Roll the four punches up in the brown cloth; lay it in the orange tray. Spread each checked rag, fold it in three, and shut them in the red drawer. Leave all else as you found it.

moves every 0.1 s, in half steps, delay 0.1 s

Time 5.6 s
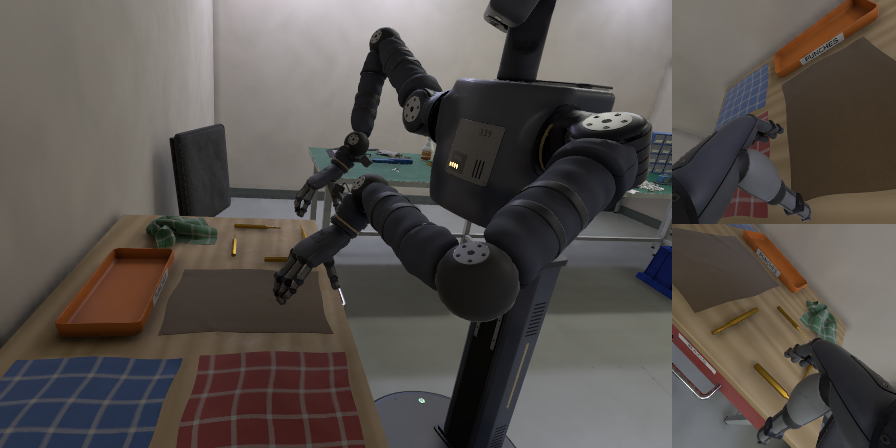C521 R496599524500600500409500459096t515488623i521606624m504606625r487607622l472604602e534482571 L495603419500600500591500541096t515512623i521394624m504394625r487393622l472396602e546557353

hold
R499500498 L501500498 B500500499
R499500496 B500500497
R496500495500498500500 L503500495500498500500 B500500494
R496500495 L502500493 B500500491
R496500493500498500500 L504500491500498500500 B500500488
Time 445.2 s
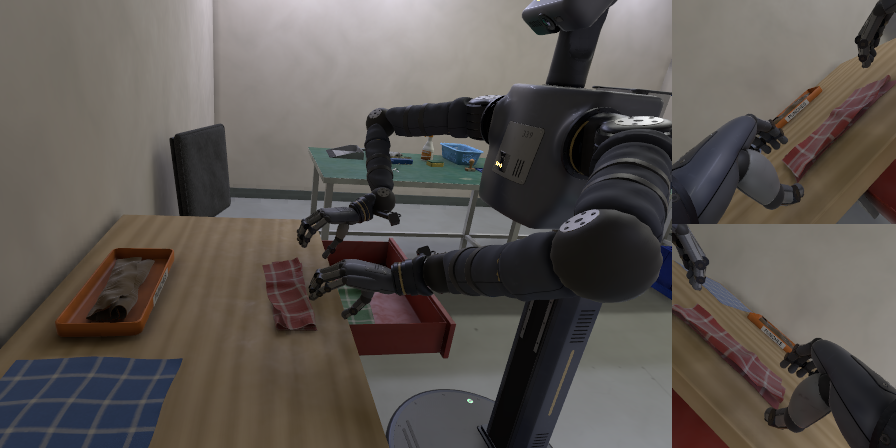C521 R496607477453584474427446458060t515509624i521584626m504584625r488584622l472587609e538538568 L507607417447584511583554482059t515491624i521416625m504416625r487416622l473414610e571540341

R484492500506474490500 L484494494496524488500
R484496500506474490500 L486496496496524488500e512474486
R486498498508474488500 L486498496496526488500e510480490
R486498496508474490500 L484498498494524488500e498474498
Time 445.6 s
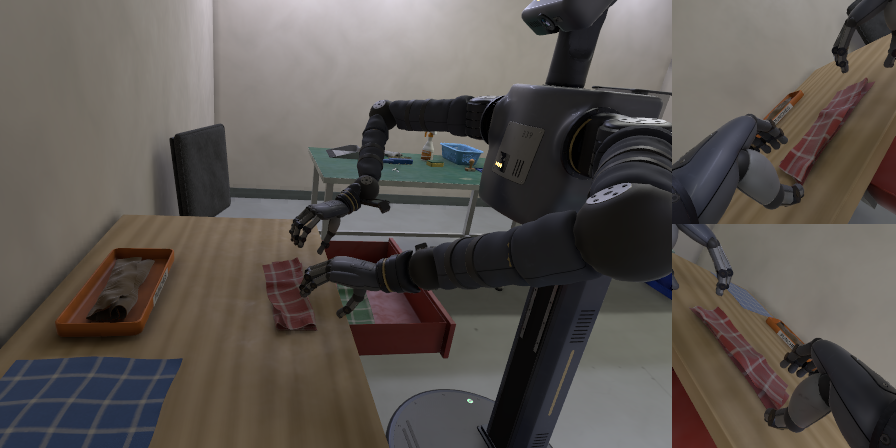C521 R493606477465589470433454442060t515509624i521584626m504584625r488585622l472587609e540532572 L504606416458589517582545466060t515491624i521416625m504416625r487415622l473414610e574532337

R486498496508474490500 L484500500494524488500e488472506
R486502496510474490500 L486500502494524488500e484466508
R486500494510474492500 L486498502494524490500e480464511
R486498492510476492500 L486500502492524490500e476468515
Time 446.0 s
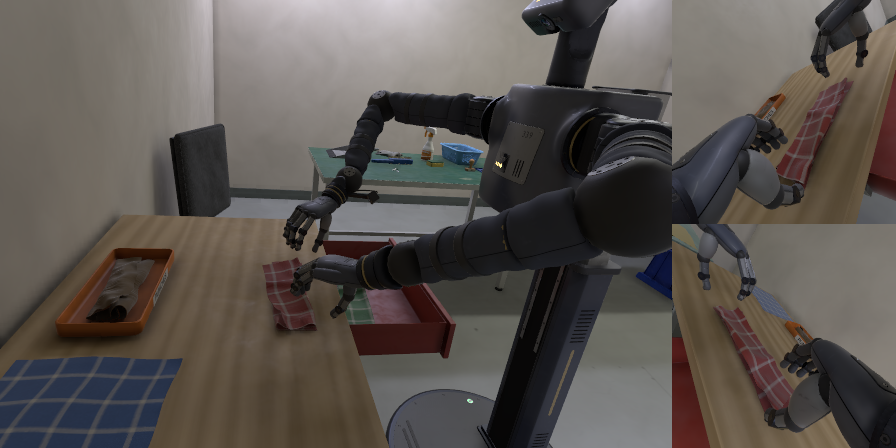C521 R490606476478593471443464426060t515509624i521584626m504584625r488585622l472587609e537525570 L501606416470593520578536449060t515491624i521416625m504416625r487415622l473414610e572526338

R486500492510476492500 L484502502492524490500e471470523
R486500492510474494500 L484500504492524490500
R488500492512474494500 L486500504490524490500
R488500492512474494500 L486498506490524492500
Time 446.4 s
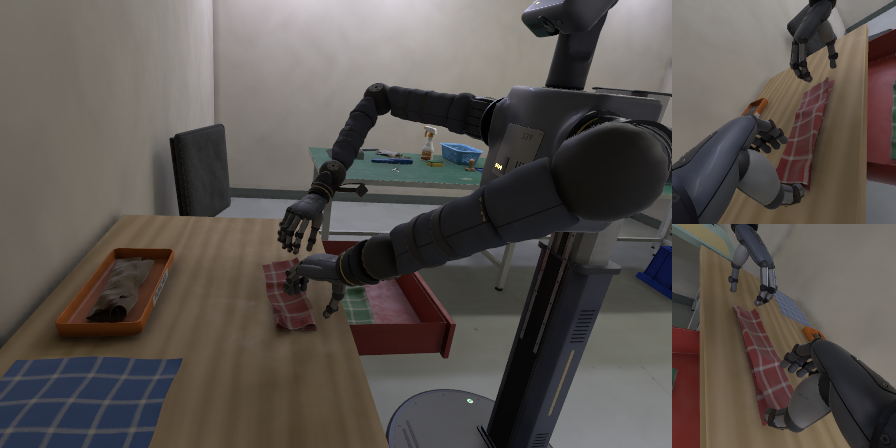C521 R487606474488596475457472414060t515509624i521584626m504584625r488585622l472587609e533520565 L498606416481596519569527433060t515491624i521416625m504416625r487415622l473414610e566519343

R488502490510474496500 L488502506490524492500
R488502490510474496500 L486502504490524494500
R488502490512474496500 L486502506490524494500
R488504488512474498500 L486504508492526494500
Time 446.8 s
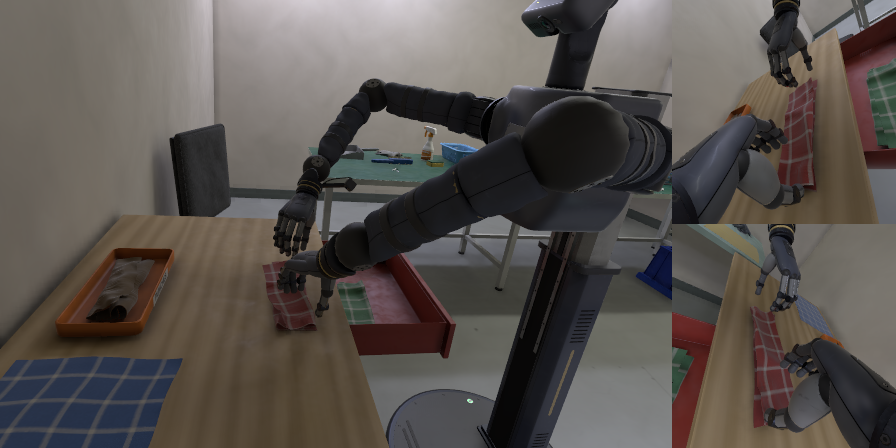C521 R486607473495598481472480406060t515509624i521584626m504584625r488585622l472587609e529517558 L496607417488598515559519421060t515491624i521416625m504416625r487415622l473414610e560514349

R490506488510474498500 L488506508492526494500
R492508488510474498500 L488510508490526496500
R492510486510474500500 L488510510490526496500
R492514486510474500500 L488512514490526496500
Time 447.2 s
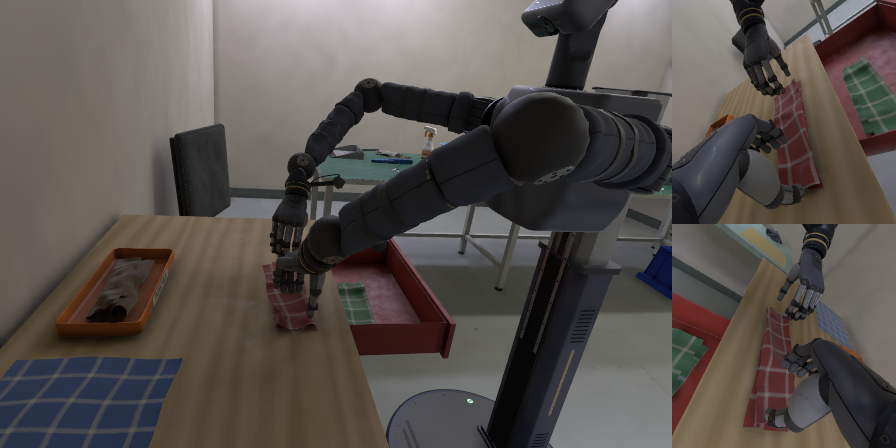C521 R483608470499599490494490401060t515509624i521584626m504584625r488585622l472587609e525517549 L493608419496599509540510409060t515491624i521416625m504416625r487415622l473414610e554514356

R494516486510474500500 L488516514490526498500e477522529
R494516484510474500500e485520460 L488516514490526498500e481530526
R494516484510476500500e489518462 L490516510492524498500
R496510492506486500500
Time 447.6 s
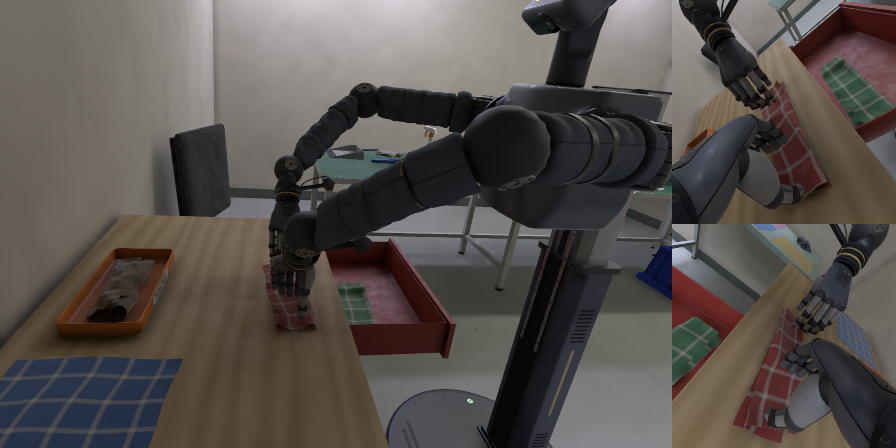C521 R482611467500600496512496401060t515509624i521584626m504584625r488585622l472587609e521520540 L490611421499600503524503403060t515491624i521416625m504416625r487415622l473414610e549519362

hold
L500498502500500500500
hold
L500500500
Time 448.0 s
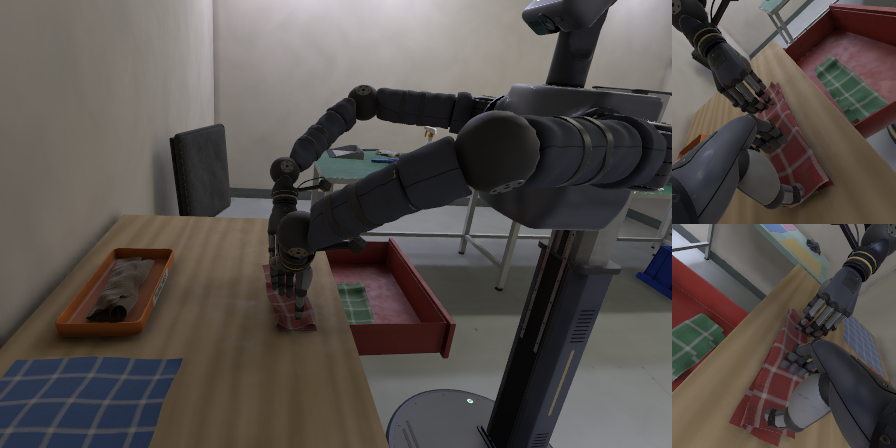C521 R482612467501600499518499402060t515509624i521584626m504584625r488585622l472587609e520522537 L490612422500600501518501402060t515491624i521416625m504416625r487415622l473414610e547520365

hold
hold
hold
L500500498
hold
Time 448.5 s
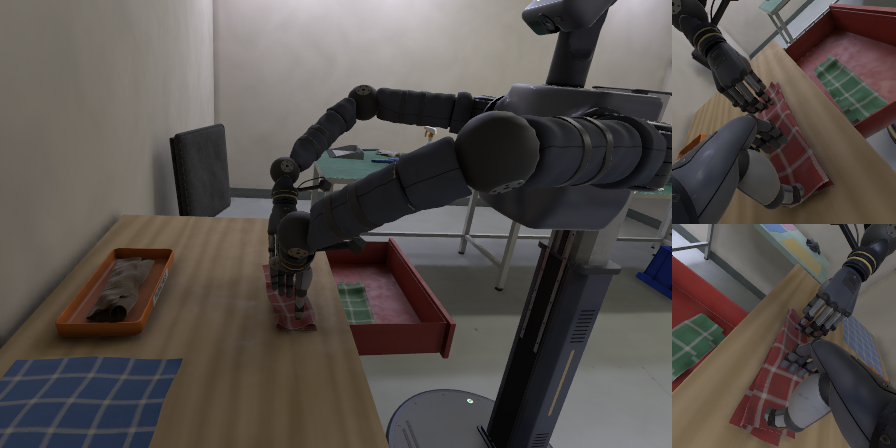C521 R482612467501600499518499402060t515509624i521584626m504584625r488585622l472587609e520522537 L490612422500600501518501402060t515491624i521416625m504416625r487415622l473414610e547520365

hold
L500502502
R498508504 L500508504
R494514506 L500514508
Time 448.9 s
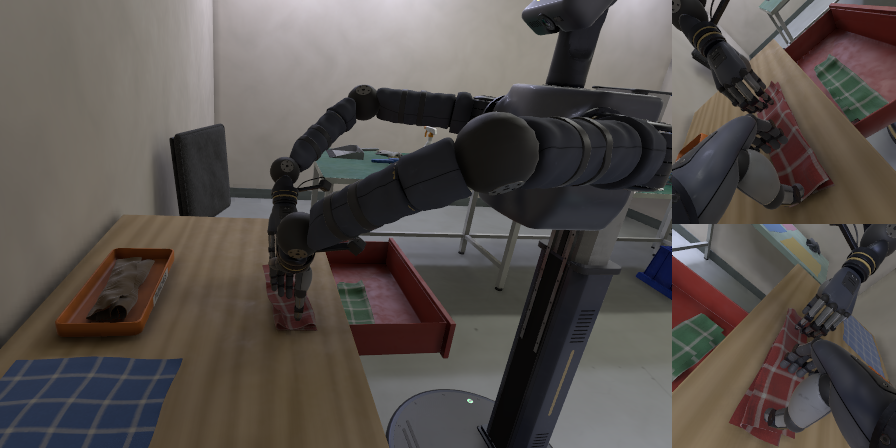C521 R481613467500600499518499402060t515509624i521584626m504584625r488585622l472587609e520522537 L489613422500600501518501402060t515491624i521416625m504416625r487415622l473414610e547521365

R494516504 L498514508
R496516502 L498514506
R498512502 L500512502
R500510502 L502510500
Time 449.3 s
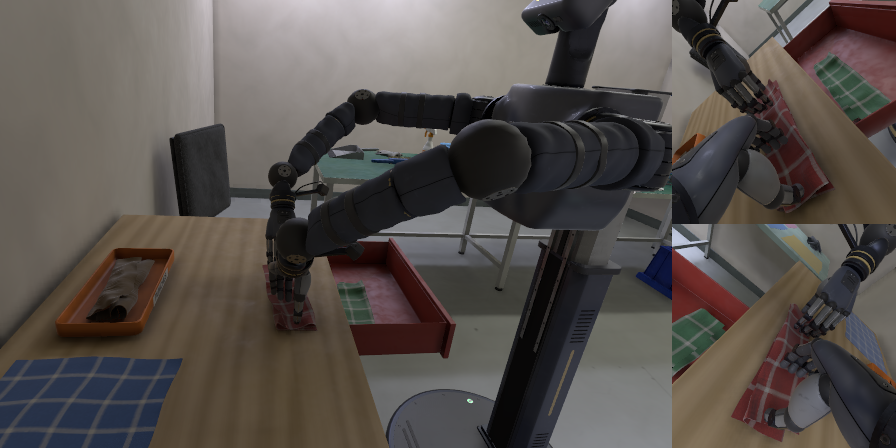C521 R480616467501600499518499402060t515509624i521584626m504584625r488585622l472587609e520525536 L489616423500600501518501402060t515491624i521416625m504416625r487415622l473414610e547523366

R500508500 L500508500
R500508500 L500506500
L500504500
hold
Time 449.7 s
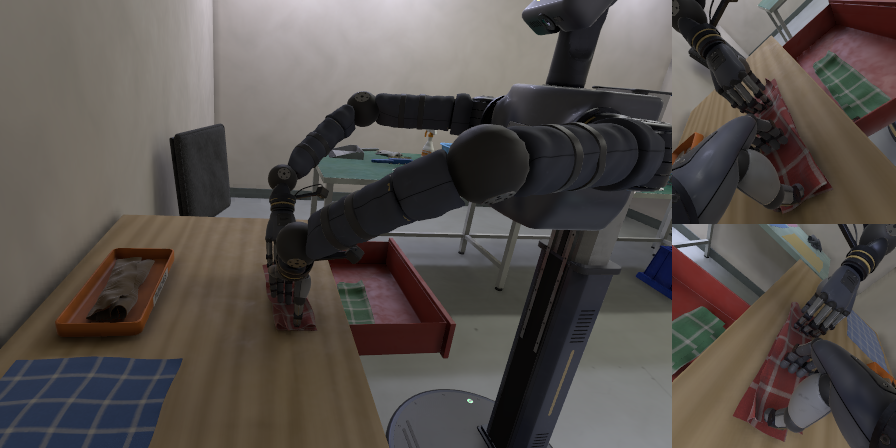C521 R480617468500600499518499402060t515509624i521584626m504584625r488585622l472587609e520526536 L489618423500600501518501402060t515491624i521416625m504416625r487415622l473414610e546525366

Lt499500500
hold
R500502500t500505500i500497500m500496500r500496499l500495500 Lt499495500i500504500m500504500r500504500l500503500
R500502498498500500500i500496500m500495500l500494500 L500502502t500494500i500505500m500505500r500505500l500504500
R500502496t500505500i500496500m500495500r500495500 L500502504502500500500i500505500m500505500r500505500
R502502494498500500500t500505500i500495500m500495500r500495500l500495500 L500502506t500495500i500505500m500505500r500505500l500503499
R502504492i500495500m500495500r500495500l500494500 L498502506t500495500i500505500m500505500r500505500l500503500
